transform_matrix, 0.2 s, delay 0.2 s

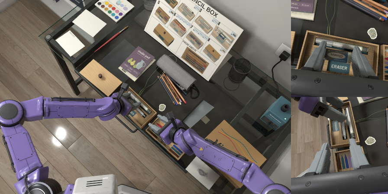R 467 -18 879, 35 68 -64, 89 -46 0, 41. L 550 115 818, 58 -29 -76, -44 -90 0, 53. Base. Camera 98 -81 2058, 36 11 -93, 31 -95 1
right matrix: 0.299 0.886 0.354 0.467 0.567 -0.463 0.681 -0.018 0.767 -0.003 -0.641 0.879; gripper: 0.041
left matrix: 0.683 -0.440 0.583 0.550 -0.334 -0.898 -0.287 0.115 0.650 0.001 -0.760 0.818; gripper: 0.053
base: 0.000 0.000 0.000

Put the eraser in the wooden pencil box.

right matrix: 0.299 0.886 0.354 0.467 0.568 -0.464 0.680 -0.018 0.767 -0.002 -0.642 0.879
left matrix: 0.676 -0.464 0.573 0.515 -0.357 -0.886 -0.296 0.121 0.645 -0.005 -0.764 0.808; gripper: 0.043
